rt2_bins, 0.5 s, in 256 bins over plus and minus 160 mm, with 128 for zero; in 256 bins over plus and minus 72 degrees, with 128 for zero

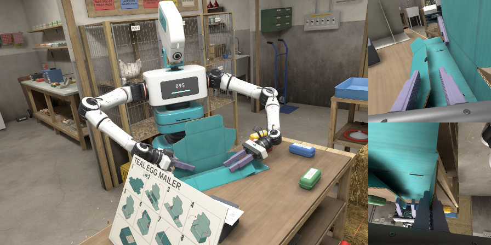R 434 -64 56, -6 84 -54, -100 -6 2, 3. L 499 97 54, 6 -94 -33, -100 -5 -3, 42. Base. Camera 1477 -339 671, -91 23 -34, 28 95 -10

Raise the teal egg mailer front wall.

0 128 128 128 128 128 128 255 157 135 156 128 128 128 175 128 128 128
